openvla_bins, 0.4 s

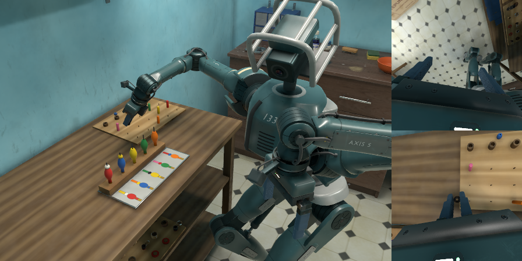R -277 -38 1421, -46 64 61, 36 -50 79, 16. L 183 173 739, 1 85 53, -33 -50 80, 110. Base. Camera 822, -2 -85 -53

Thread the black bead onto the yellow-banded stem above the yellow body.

152 145 54 129 115 119 1 128 128 128 128 128 128 255 128 128 128
